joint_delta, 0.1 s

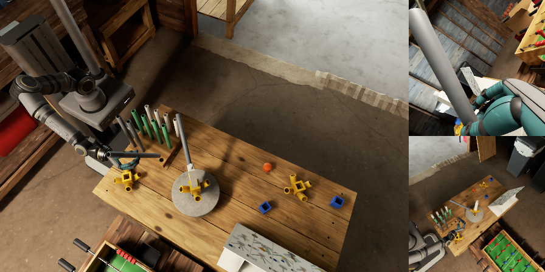R joints -83 -49 -113 113 -82 -31 130, 545 -186 1019, 69 72 12, 72 -64 -27, 14, tips 10 22 107, 19 49 105, 2 49 105. Torso joints 478. Base. Camera 1018 -410 1918, -28 42 -87, 86 51 -3

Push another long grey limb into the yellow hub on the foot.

R441441475461720498330486t503526493i498489495m502488495 B500500500
